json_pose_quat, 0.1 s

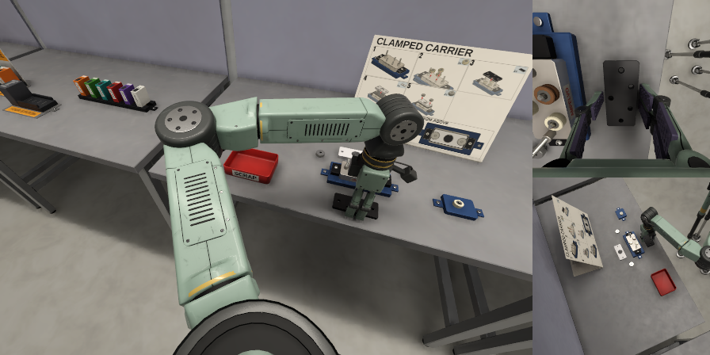R 566 -276 18, 0 0 -100, -91 42 0, 57. Camera 235 -8 497, 68 -7 -73, -11 -99 0
{"arm": {"position": [0.566, -0.276, 0.018], "rotation": [0.001, 0.541, -0.841, 0.001], "gripper": 0.057}}

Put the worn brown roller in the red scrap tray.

{"arm": {"gripper": 0.064}}
